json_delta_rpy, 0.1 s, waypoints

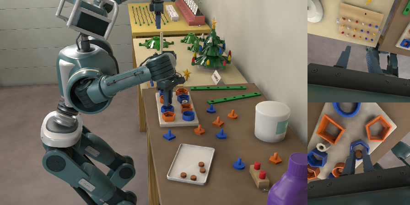R 373 -46 67, 0 0 -100, -65 -76 0, 18. L 379 443 282, -1 0 -100, 0 -100 0, 40. Base. Camera 181 -1631 862, 7 89 -45, 100 -9 -1

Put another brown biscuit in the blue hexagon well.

{"right": {"position": {"x": 0.2, "y": -0.1, "z": -10.9}, "rotation": {"roll": 0.1, "pitch": -0.1, "yaw": 0.0}, "grip": 0.15}, "left": {"position": {"x": 0.0, "y": -0.1, "z": -0.2}, "rotation": {"roll": -0.1, "pitch": -0.4, "yaw": 0.1}}, "base": {"forward": 0.4, "left": 0.3, "turn_left": 0.0}}
